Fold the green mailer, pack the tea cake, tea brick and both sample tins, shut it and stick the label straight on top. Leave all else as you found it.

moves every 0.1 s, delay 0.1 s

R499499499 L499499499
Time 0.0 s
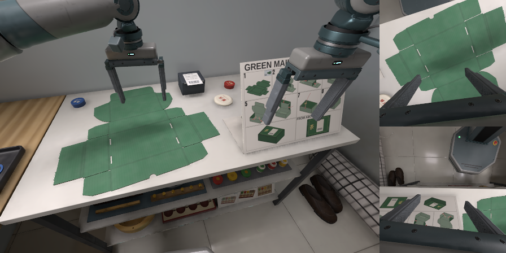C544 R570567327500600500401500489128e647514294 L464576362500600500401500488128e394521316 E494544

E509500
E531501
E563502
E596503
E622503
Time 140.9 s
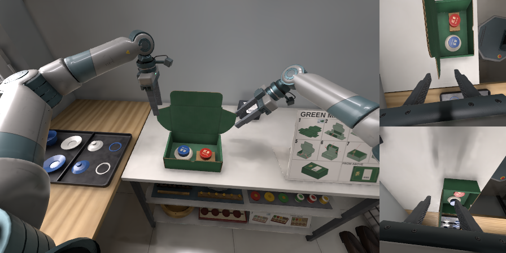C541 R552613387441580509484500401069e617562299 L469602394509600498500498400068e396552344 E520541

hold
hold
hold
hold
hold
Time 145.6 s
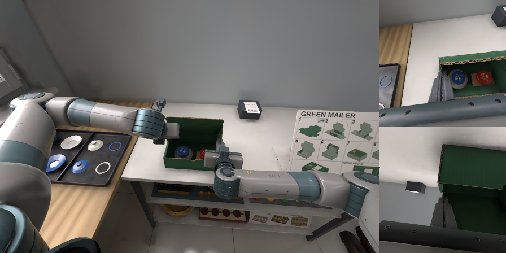C541 R536624370510534594401497511002e613593293 L479617370505579562600498495002e393564342 E520541

hold
hold
L501499499500500500540
L501499499500500500540
L501499499500500500526
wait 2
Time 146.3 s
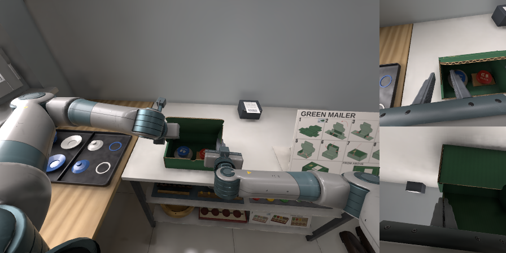C541 R536624370510534594401498511002e613593293 L479617370504579562600498495046e393564342 E520541

hold
L500490492496500500500
L499474481491501501500
L495460474487507503500
L490453474487516506500e481461491
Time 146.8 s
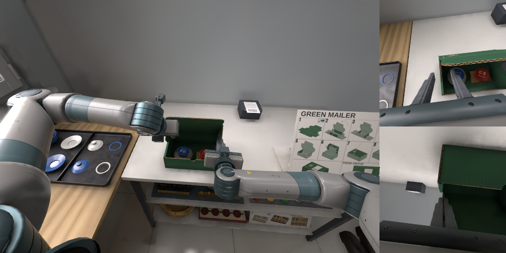C541 R536624370510534594401498511002e613593293 L479610365505583555600499493046e392559342 E520541

L486452478488525509500
L485452482490530510500
L489456488491533510500
L497460494491534510500
L507466500491534510500
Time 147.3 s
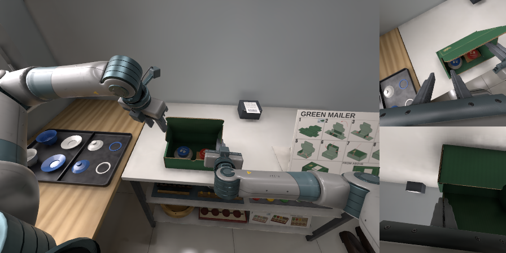C541 R536624371510534594401498511002e613594293 L474591359512592538587508451046e383545336 E520541

L517471507492533510500
L526476512492533510500
L532480516492533510500e538487524
L536485518492533510500
L540492520492534509500
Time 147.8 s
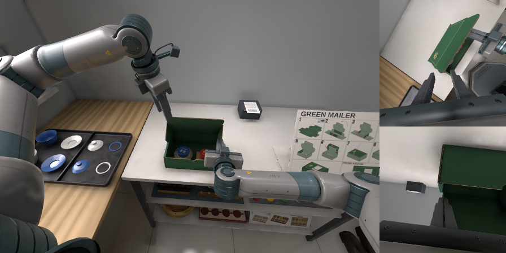C541 R536624370510534594401498511002e613593293 L484581364512598518551510414046e396539344 E520541

L544500521492534509500
L548509522493534510500
L547516518494531509500e561493521
L543521509495528508500e555494516
L531524498498521506500e538499510
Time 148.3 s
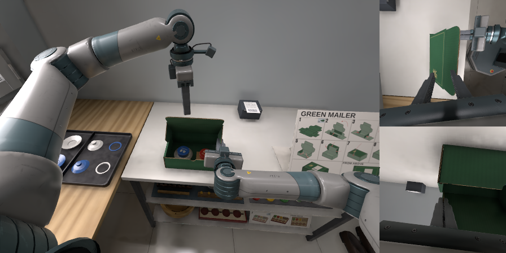C541 R536624370510534594401498511002e612594293 L503585373503600502503502400046e421537354 E520541

L517526486501512503500e518506505
L505528482504505501500e503513502
L500530484505501499500e494515500
L500535490505500499500
L500537497
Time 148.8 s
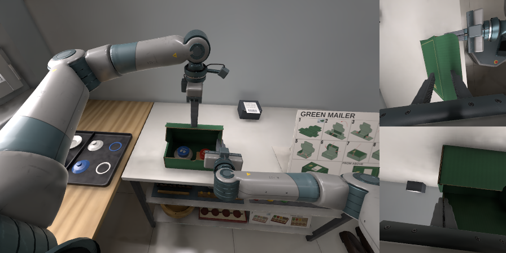C541 R536625371510533594401498511002e612594293 L508597367501600505492505400046e424541355 E520541

L500534503
L501530508
L501523508
L500514505
hold
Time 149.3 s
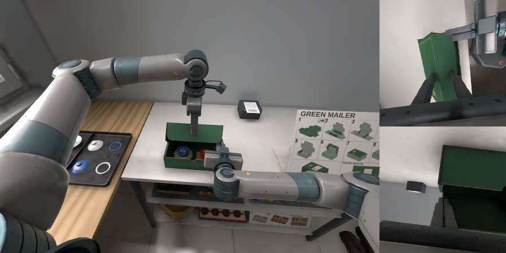C541 R536625371510533594401498512002e612594293 L508607370501600506492506401046e423547355 E520541

L500506500
hold
hold
hold
R500499500499500500520
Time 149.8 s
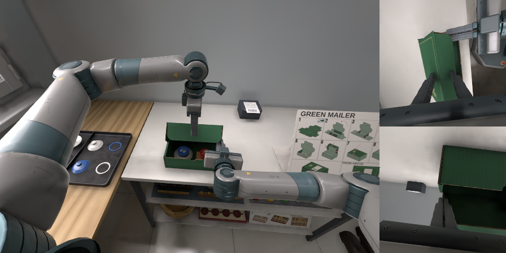C541 R536625370510533594401498512002e612594293 L508608370501600507492507401046e423547355 E520541

hold
hold
R500500499
R500499492
R499498476
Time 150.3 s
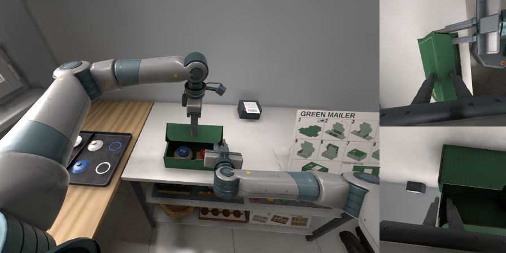C541 R536624370510534593401498512022e612594293 L508608370501600507492507401047e423547355 E520541

R502496462e505506493
R513494459e517503487
R529494470500500498500e529494483 L500503499501500500500
R544497491498498491500e540480482 L499505497504500500500
R551499514497496484500e540466486 L499509494508499500500
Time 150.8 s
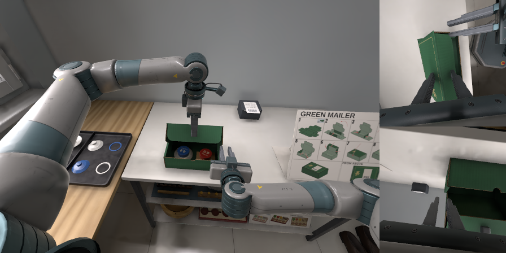C541 R544623358510535593401501510022e621593288 L508609369501600508491508401047e423548356 E520541

R548502535495494476500e530457496 L499514489514499499500
R541505547494492471500e516454506 L498519486519500499500
R536506553493491468500e506455512 L498523484523500498500
R534506554493491467500e499457515 L498525484525500498500
R534506554493491467500e494460516 L498527485526500497500
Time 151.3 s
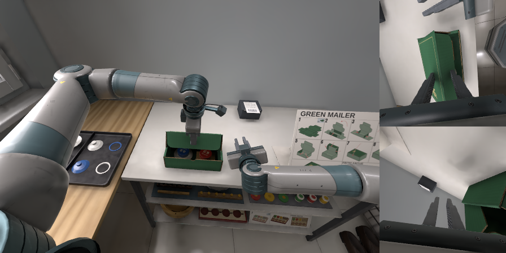C541 R562625377515537592410543498022e628574290 L507616364502593536492536407046e422551355 E520541

R534506554493491467500e488464518 L498527487525500498500
R533506554493491468500e485468518 L499526488524500498500
R533506555493492468500e480472519 L500521490520500498500e523523503
R533505554493492467500e476476520 L500513493512500498500e513512502
R533505554493491467500e471480522
